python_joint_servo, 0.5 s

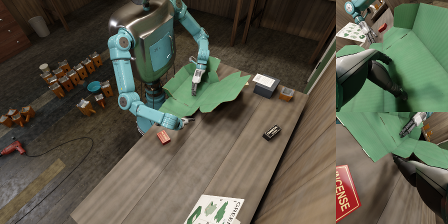R joints 36 32 -13 76 66 -89 -92, 510 -308 814, 20 -9 -97, -7 99 -11, 29, tips 55 104 74, 27 142 99, 5 154 102. L joints 33 29 -54 113 48 -67 -15, 376 31 817, 1 0 -100, -29 96 -1, 96, tips 15 13 123, 21 -106 124, 4 -106 125. Torso joints 310. Base. Camera 876 -799 1804, -43 45 -79, 79 60 -9
right.servo_j([0.624, 0.553, -0.232, 1.324, 1.143, -1.560, -1.607])
right.gripper.move(0.029)
right.move_thumb(0.055, 0.104, 0.074)
right.move_index(0.027, 0.142, 0.099)
right.move_middle(0.005, 0.154, 0.102)
left.servo_j([0.585, 0.498, -0.938, 1.964, 0.831, -1.163, -0.265])
left.gripper.move(0.096)
left.move_thumb(0.015, 0.013, 0.123)
left.move_index(0.021, -0.106, 0.124)
left.move_middle(0.004, -0.106, 0.125)
torso.move(0.310)
base.move(0.000, 0.000, 0.000)

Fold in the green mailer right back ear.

right.servo_j([0.628, 0.505, -0.265, 1.332, 1.105, -1.527, -1.569])
right.gripper.move(0.030)
right.move_thumb(0.055, 0.103, 0.075)
right.move_index(0.027, 0.143, 0.097)
left.servo_j([0.596, 0.482, -0.953, 1.937, 0.824, -1.190, -0.259])
left.move_thumb(0.015, 0.012, 0.123)
left.move_middle(0.004, -0.112, 0.126)
